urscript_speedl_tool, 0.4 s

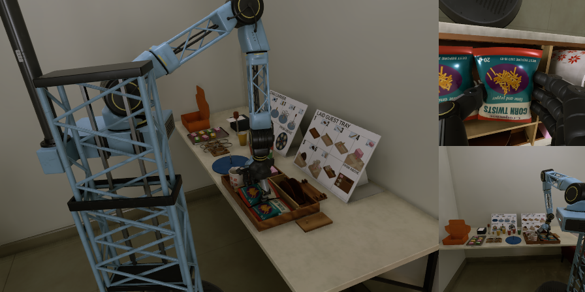R 73 763 1226, -9 97 24, -32 -26 91, 78, tips 0 -55 176, 30 46 178, 0 46 178, -30 46 178. Base. Camera 822, -5 40 91, 99 12 0

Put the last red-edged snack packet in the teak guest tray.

speedl(in_tool([0.000, -0.005, 0.017, 0.00, 0.00, 0.00]), a=5)
rq_move(128)
set_thumb([0.000, 0.000, 0.000])
set_index([0.000, 0.000, 0.000])
set_middle([0.000, 0.000, 0.000])
set_ring([0.000, 0.000, 0.000])
set_base([0.000, 0.000, 0.000])
